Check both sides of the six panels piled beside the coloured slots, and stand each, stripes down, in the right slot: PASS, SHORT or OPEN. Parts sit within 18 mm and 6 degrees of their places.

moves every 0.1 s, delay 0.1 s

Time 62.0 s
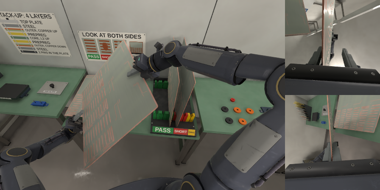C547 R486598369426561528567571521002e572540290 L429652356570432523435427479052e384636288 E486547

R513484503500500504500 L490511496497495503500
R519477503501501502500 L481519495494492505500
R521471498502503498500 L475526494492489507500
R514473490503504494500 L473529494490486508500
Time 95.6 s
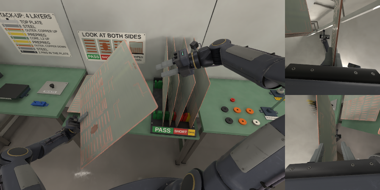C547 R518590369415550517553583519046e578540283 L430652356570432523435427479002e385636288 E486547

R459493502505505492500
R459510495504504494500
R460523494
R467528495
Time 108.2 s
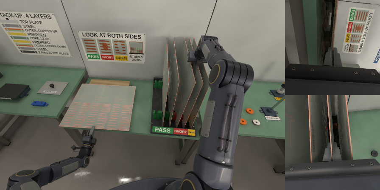C547 R581629433504586551600500491002e566566327 L415720375507500600500400500001e386658274 E486547

L500498500
hold
R500497498
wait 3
R500497498
hold
hold
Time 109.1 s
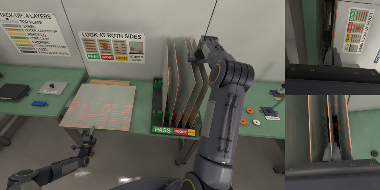C547 R581629433504586551600500491002e566565326 L415720375507501600500400501001e386658274 E486547

hold
R500497498
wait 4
R500499499500500500522 L500498500501500500521
hold
hold
hold
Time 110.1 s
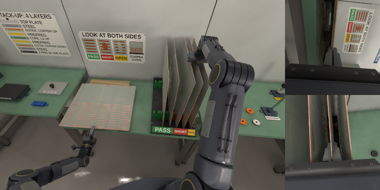C547 R581629433504586551600500491002e566565327 L415720375507500600500400500001e386658275 E486547

hold
hold
L500499499
hold
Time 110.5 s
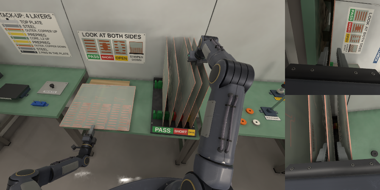C547 R581629433504586551600500491024e566565327 L415720376507500600500400500022e386658275 E486547

R500496498 L500500502
R499490496 L500499511
R499481494 L501499521
R499472491 L502499528
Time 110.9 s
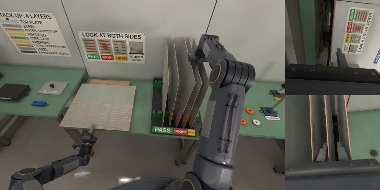C547 R580625432504586551600500491024e566564325 L415720380507500600500400500022e389659278 E486547

R499464486499499501500 L502500530
R498461480499498503500 L502499525
R496464475498497507500 L501499517500500500478
R494473470497496511500 L500499507
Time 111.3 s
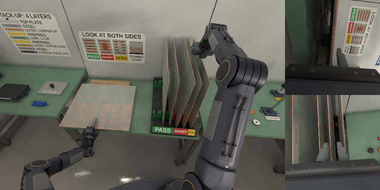C547 R579610425499587549600505494024e567557318 L415720391507499600500400499022e395659285 E486547

R494480467496495513500
R493487467495494514500
R493490467495494515500
R493492468495494515500
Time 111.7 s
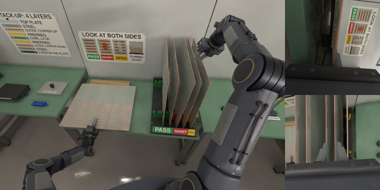C547 R577604412478588543597524500024e574552310 L416720391507500600500400500002e395660286 E486547

R494493469495495514500
R494495470495495514500
R493495469496494514500 L500497499502500500500
R494495470496494514500 L500495498504500500500
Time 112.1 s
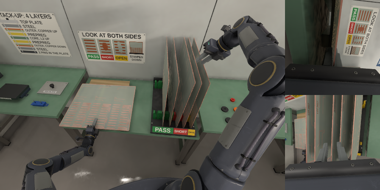C547 R575602401460584536591541504024e577550305 L416720391507501600500400501002e395659286 E486547

R494496470496494514500 L505493495506500500500
R494497470495494514500 L514490491
R494497470495494514500 L521482487506500499500e496504492
R494497469495494515500 L523468483508500499500e488498488
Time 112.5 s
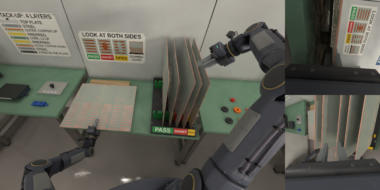C547 R572601389441576526580559509024e581549300 L419719389506500600501400500002e394660285 E486547

R494498469496494514500 L517455480511501498500e483491487
R494498469496494514500 L510447478512502499500e479484486
R494498469496495514500 L501446475513506499500e476478484
R494500469495494515500 L492448471514510498500e474473482
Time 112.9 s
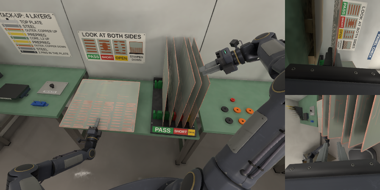C547 R569600375423562516564576511024e584548295 L425700379510490599499400491002e383652277 E486547

R493501468495494514500 L485454469515513497500
R493503468496494514500 L482461470515514497500
R493504467496494514500 L482466472514515497500
R493506467496494514500 L482472475513516496500
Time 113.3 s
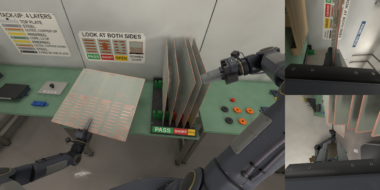C547 R567601363411545505546588510024e587548293 L419684367531474591492403476002e375639271 E486547

R492509466495494514540 L483474478512516496500
R491513465495494514540 L485474481512516495500
R491519465496494513540 L490474484511516494500
R490525466496495512540 L494474486511516492500
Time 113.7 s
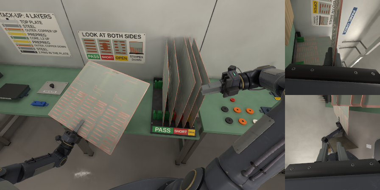C547 R563607349404527495526596507024e589549292 L413674359551461577479408467002e373632271 E486547

R490529468497496511540 L499476489510516492500
R490532470497496510540 L502476492509516492500
R492534473497496508540 L506477494508516492500
R493536477498497506540 L511477496508516491500
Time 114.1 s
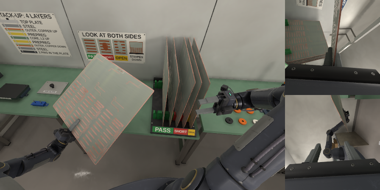C547 R559618338401513490513599504064e593553295 L414667356563451560465413466002e374632274 E486547

R495536482499498504540 L515477498507516491500
R497536488499499502535 L520477500506516491500
R499532493 L523478501506516490500
R500525496 L524479502505515489500
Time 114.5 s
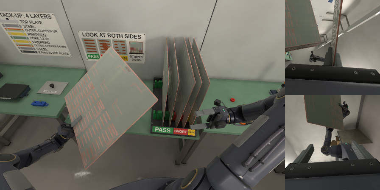C547 R557633331401507487507600502109e598561300 L420658355571441539449419471002e378632281 E486547

R500516497 L522481502504512490500
L518485501503509492500
R500501498 L512489500502506493500
L505493499501503495500
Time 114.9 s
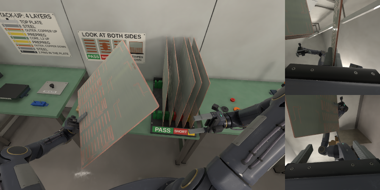C547 R557639331401508487507600502110e601566303 L429652356570433523436426478002e385634289 E486547

hold
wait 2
R500499499
hold
R499499499 L500497498501501496500
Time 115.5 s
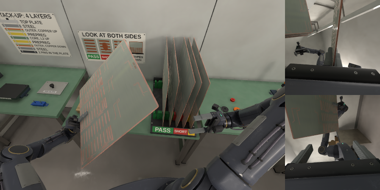C547 R557639331401508487508600502110e601566303 L430652356570432523436426479002e385634289 E486547

Le500504498
hold
hold
R495492504502501498460
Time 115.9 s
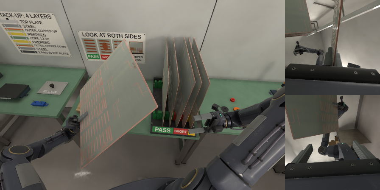C547 R557639331401508487508600502110e601566303 L430652356570432523435427479002e385635289 E486547

R488484510503502496460
R481475517504503494460
R476469521504504493500
R474465524505505492460
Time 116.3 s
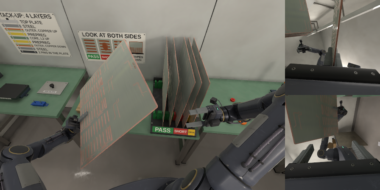C547 R552632336402515491514599506097e596560301 L430652356570432522435427479002e385635289 E486547

R472463526505505491460
R472462526505505490470
R473463526505505491500
R473463526506506491500
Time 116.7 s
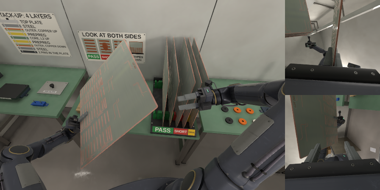C547 R540617347404528499528595511057e587548292 L430652356570432522435427479002e385635289 E486547

R473463526506506491500
R473463525505505491500
R471462526505505491500
R471463525506506491500 L500497499
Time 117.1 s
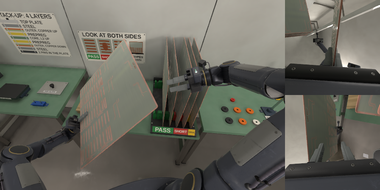C547 R526600360410542509543589516046e579541284 L430652356570432522435427479002e385635289 E486547

R471464524506506491500
R469464523506506490500
R468467521506506490500
R463476512506506490500
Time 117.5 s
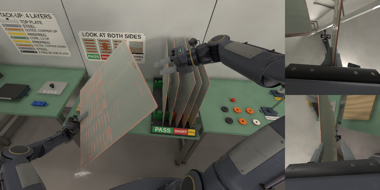C547 R515587369417552519555581519046e576539282 L430652356570432522435427479002e385635289 E486547

R460492502506505491500
R459510496504504494500
R460524495502502497500
R467528496
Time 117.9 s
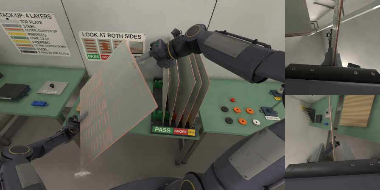C547 R499586371424559528565573520046e574538282 L430652356570432522435427479002e385635290 E486547

R473525496500500500460
R480518496500500500460
R484515496500500500460
R491508498501500500461
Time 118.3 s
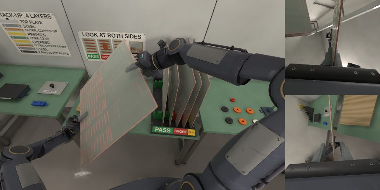C547 R487596369425560528565573520024e571540289 L430652356570432522435427479002e385635289 E486547

hold
hold
hold
hold
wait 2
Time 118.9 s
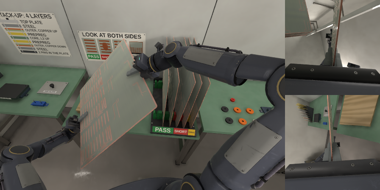C547 R486597369425560529565573521002e571540289 L430652356569431522435427479002e385635289 E486547

R501499498
R502499498
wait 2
L500497499501499498500
hold
L500499499500500501540
L500499499500500501540
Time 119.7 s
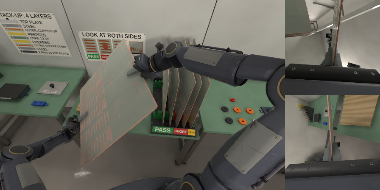C547 R486597369425559529565573521002e571540289 L430652356569431522435427479002e385635289 E486547

L501500499500500500540
L501499499500499500540
L501499499500500500539
hold
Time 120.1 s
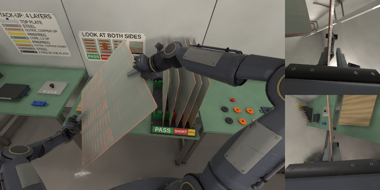C547 R487598369427561529567571521002e571539289 L429652356569432523435427479034e385634289 E486547

hold
hold
R501495499 L499500498500500501500e499503498
R508488501 L494506496499500503500e496507492
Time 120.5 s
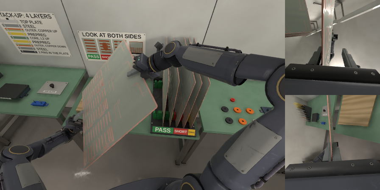C547 R486598369427562529568571521002e571539289 L430652356570432522435427479052e385635289 E486547

R516481503 L487515494498500506500e494512487
R524475507501502500500 L479525492497500510500
R526473509503504496500 L474529489497500512500
R521478509505506491500 L470531484496500513500
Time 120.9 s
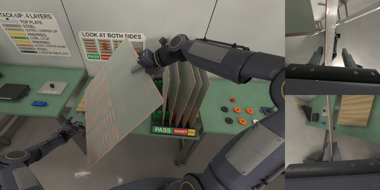C547 R492593371428563528569569521002e572539287 L424658355575438524441422481052e383638285 E486547

R514490507506507487500 L470529478496500512500
R504496505505506487500 L472525473497500511500
R501500506503505487500 L476519471497500509500
R501503509503505487500 L481514475498500507500
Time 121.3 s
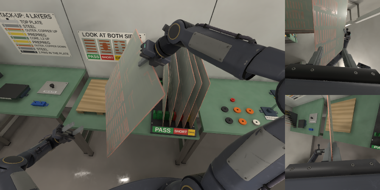C547 R499588375450576541586548516002e569537285 L411671345585455527457411486052e379639279 E486547

R503505513503505487500 L486510480499500506500
R505506518503506487500 L493505489
R510509524502507486500
R517510534502507487500
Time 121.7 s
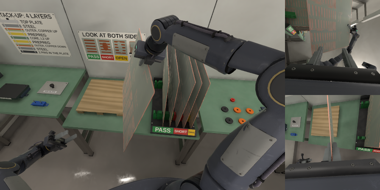C547 R500591381471584547596527509002e564538290 L405675338588461528463408488052e377638276 E486547

R524511541501507488500
R530509546501507490500
R532507546501506493500
R533505546501505495500
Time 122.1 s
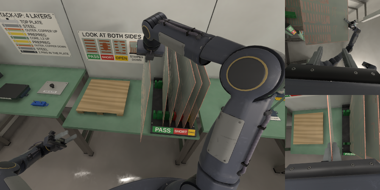C547 R509596398495587549600507499002e555542302 L406675338588461528463408488052e378638276 E486547

R535504547501505496500
R534502544502504497500
R532500539503502498500
R527498530
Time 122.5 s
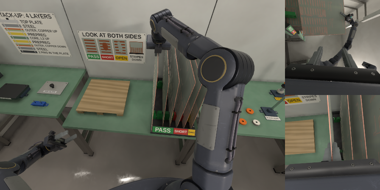C547 R522600417503588548600501492002e550551315 L406675338588461528463408488052e377638276 E486547

R520497521
R510497511
hold
hold
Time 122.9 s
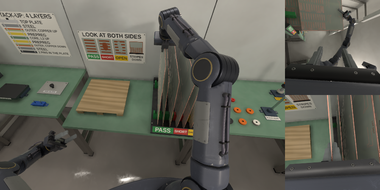C547 R531601427504587549600500492002e550557323 L406675338588461528463408488052e377638276 E486547

hold
hold
hold
L502500499
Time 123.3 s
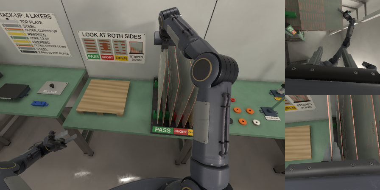C547 R531600427504587549600500492002e550557323 L406675338588461528463408488052e377638276 E486547

hold
R501496498
hold
hold
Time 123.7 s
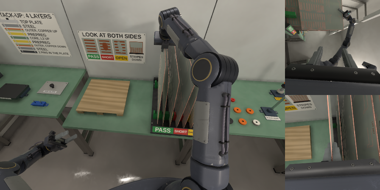C547 R531600427504587549600500492002e550557323 L406675338588461528463408488052e377638276 E486547

hold
R501499506502501500500
R502501514
R502506522502500500500
R503510523
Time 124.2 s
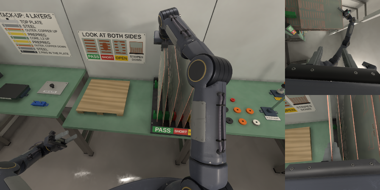C547 R531602433505587550600500491002e547563328 L406675338588461528463408488052e377638276 E486547

R502516517502500500500
R502519507
R501520500
R501519497
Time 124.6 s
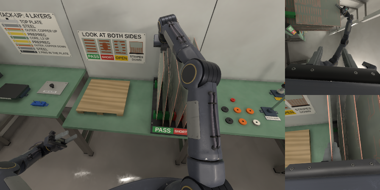C547 R531609438504585552600500491002e546568331 L406675338588461528463408488052e377638276 E486547

R500520498
R501520498
R501519498
R501519497
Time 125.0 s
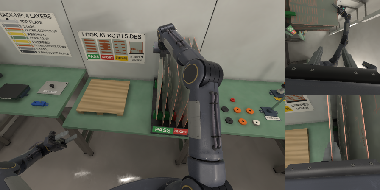C547 R531619438505586551600500491002e548568331 L406675338588461528463408488052e377638276 E486547

R501518498
R501516499
R500511499
R500507498
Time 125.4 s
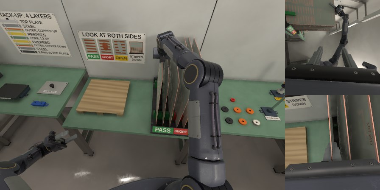C547 R531627438505586551600500491002e548569332 L406675338588461528463408488052e377638276 E486547

R501502498
R501500498
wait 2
R501498498
hold
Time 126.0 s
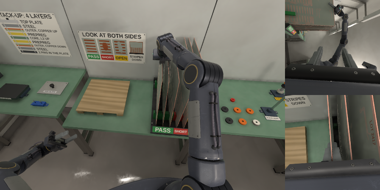C547 R531629438505586551600500491002e549569332 L406675338588461528463408488052e378638276 E486547

hold
hold
R501497498
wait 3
R500499499500500500522
hold
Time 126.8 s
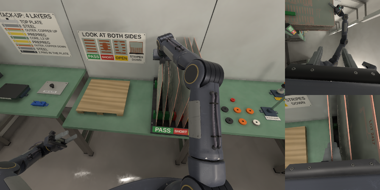C547 R531628438504586551600500491002e549569332 L406675338588461528463408488052e377638276 E486547

hold
hold
hold
hold
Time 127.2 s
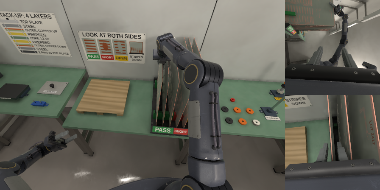C547 R531628438504586551600500491024e549569332 L406675338588461528463408488052e378638276 E486547

R501498498
R501490495
R500479491
R499466485
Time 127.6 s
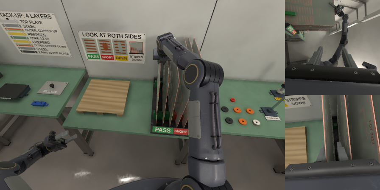C547 R531627437504586551600500491024e549568331 L406675338588461528463408488052e377638276 E486547

R499459478
R498461467
R497467457500500500540
R497475451500500500540
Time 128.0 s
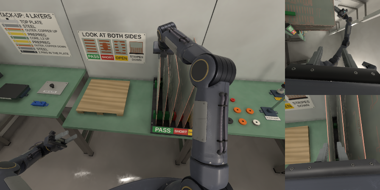C547 R530611426504586551600500491024e552553319 L406675338588461528463408488052e378638276 E486547

R496480449500500500540
R496485447499500500540
R496488446499500500540
R496491446499500500540
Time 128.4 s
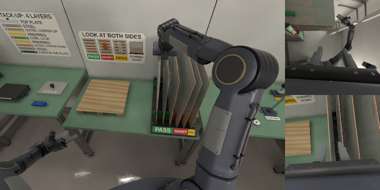C547 R529603408504586552600500491036e556544305 L406675338588461528463408488052e378638276 E486547

R495492446499500500540
R495492446499500500540
R496491447500500500531
R496492447
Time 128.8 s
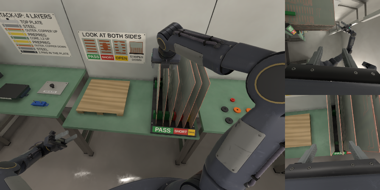C547 R526599383504586551600500491101e565536284 L406675338588461528463408488052e378639276 E486547

R496493451
R497494462
R498495474
R499498486
